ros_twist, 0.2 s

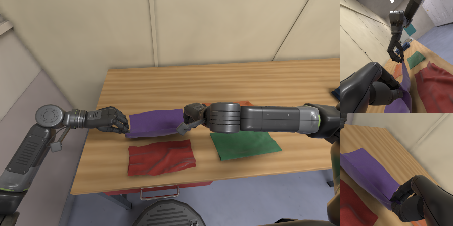R 396 -116 924, 7 2 -100, 96 26 8, 0, tips 15 45 122, 22 55 126, 4 53 124, -13 49 122, -27 51 109. L 393 127 927, 4 -54 -84, -7 84 -54, 0, tips 15 -43 125, 20 -54 127, 5 -45 123, -12 -47 122, -28 -49 109. Base. Head -6 49. Camera 85 -8 1389, 63 -7 -77, -10 -99 0

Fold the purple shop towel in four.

right_twist: {linear: {x: -0.002, y: 0.002, z: 0.000}, angular: {x: 0.00, y: 0.00, z: 0.00}}
right_gripper: {position: 0.000}
right_thumb: {thumb_x: 0.000, thumb_y: 0.000, thumb_z: 0.000}
right_index: {index_x: 0.000, index_y: 0.000, index_z: 0.000}
right_middle: {middle_x: 0.000, middle_y: 0.000, middle_z: 0.000}
right_ring: {ring_x: 0.000, ring_y: 0.000, ring_z: 0.000}
right_little: {little_x: 0.000, little_y: 0.000, little_z: 0.000}
left_twist: {linear: {x: 0.004, y: 0.000, z: -0.002}, angular: {x: 0.00, y: 0.00, z: 0.00}}
left_gripper: {position: 0.000}
left_thumb: {thumb_x: 0.000, thumb_y: 0.000, thumb_z: 0.000}
left_index: {index_x: 0.000, index_y: 0.000, index_z: 0.000}
left_middle: {middle_x: 0.000, middle_y: 0.000, middle_z: 0.000}
left_ring: {ring_x: 0.000, ring_y: 0.000, ring_z: 0.000}
left_little: {little_x: 0.000, little_y: 0.000, little_z: 0.000}
cmd_vel: {linear: {x: 0.000, y: 0.000}, angular: {z: 0.00}}
head: {pan: 0.00, tilt: 0.00}
